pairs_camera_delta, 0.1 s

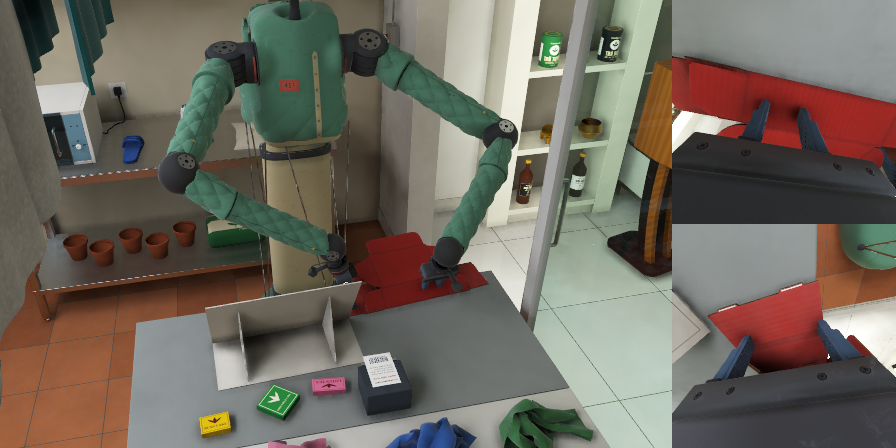R 44 232 2086, 28 77 58, -24 -53 81, 88. L 309 194 2089, -11 53 84, -96 18 -24, 40. Base. Camera 2138, -2 -83 -55

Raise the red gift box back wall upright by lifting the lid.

R: position x=-3 y=+12 z=+7 rotation rx=+0.0 ry=-0.2 rz=+0.4 grip=+2 | L: position x=-1 y=+7 z=+8 rotation rx=-0.4 ry=+0.1 rz=-0.2 grip=+1 | base forward=+0 left=+0 turn_left=+0.0
